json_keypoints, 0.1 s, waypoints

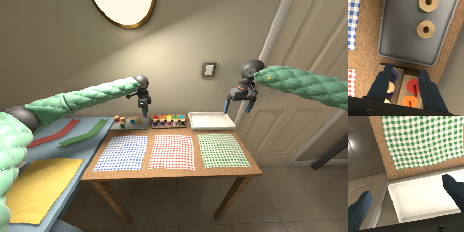R 656 -359 194, 0 0 -100, 0 100 0, 110. L 801 157 98, 0 0 -100, 100 -1 0, 41. Base. Camera 150 -5 534, 81 -3 -58, -4 -100 0
{"right": {"points": [656.4, -359.6, 314.4, 656.2, -424.4, 194.3, 656.2, -294.4, 194.5]}, "left": {"points": [801.1, 157.6, 217.7, 832.0, 156.8, 97.8, 770.9, 157.6, 97.6]}, "base": [0.0, 0.0, 0.000]}

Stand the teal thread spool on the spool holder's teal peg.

{"right": {"points": [656.4, -359.5, 313.8, 656.2, -424.5, 193.8, 656.2, -294.5, 193.8]}, "left": {"points": [802.6, 197.3, 217.7, 833.6, 196.7, 97.9, 772.5, 197.6, 97.6]}, "base": [-0.3, 0.5, 0.000]}
